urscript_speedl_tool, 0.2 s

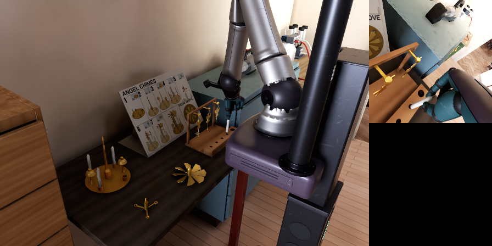R 211 609 1171, 0 100 0, 38 0 92, 0, tips 15 36 124, 16 57 125, 6 44 70, -10 40 61, -21 40 55. Base. Camera 740, 1 49 87, 100 -2 0

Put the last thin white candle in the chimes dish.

speedl(in_tool([0.088, -0.134, -0.071, 0.00, 0.00, -0.07]), a=5)
rq_move(255)
set_thumb([0.000, 0.000, 0.000])
set_index([0.000, 0.000, 0.000])
set_middle([0.000, 0.000, -0.006])
set_ring([0.001, 0.000, -0.007])
set_little([-0.001, 0.000, -0.005])
set_base([0.000, 0.000, 0.00])
